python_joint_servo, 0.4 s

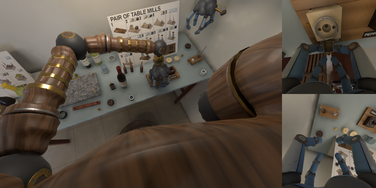R joints 73 106 -109 84 109 -73 -61, 651 -649 1097, 0 0 -100, 40 92 0, 70, tips 0 -45 179, 45 0 179, 0 45 178, -44 0 179. L joints -9 81 -104 88 102 -72 -139, 388 -276 914, -35 -1 -94, 57 -80 -20, 37, tips 0 34 178, 34 -3 177, 0 -23 173, -22 0 173. Torso joints 396. Base. Camera 92 -25 1615, 36 -13 -92, -34 -94 0
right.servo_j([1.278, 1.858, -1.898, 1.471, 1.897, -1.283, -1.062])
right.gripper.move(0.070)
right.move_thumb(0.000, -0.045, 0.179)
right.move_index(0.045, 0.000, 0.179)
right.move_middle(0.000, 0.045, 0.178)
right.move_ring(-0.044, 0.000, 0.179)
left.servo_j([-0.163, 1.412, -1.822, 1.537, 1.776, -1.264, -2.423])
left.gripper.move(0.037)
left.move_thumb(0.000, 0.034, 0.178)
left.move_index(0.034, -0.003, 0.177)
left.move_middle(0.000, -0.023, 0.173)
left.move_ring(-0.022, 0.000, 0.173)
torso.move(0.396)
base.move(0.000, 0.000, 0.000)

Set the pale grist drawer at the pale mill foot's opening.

right.move_thumb(0.000, -0.044, 0.179)
right.move_index(0.045, 0.000, 0.178)
left.servo_j([-0.163, 1.400, -1.815, 1.526, 1.775, -1.272, -2.491])
left.gripper.move(0.022)
left.move_thumb(0.000, 0.026, 0.175)
left.move_index(0.024, 0.007, 0.173)
left.move_middle(0.000, -0.022, 0.172)
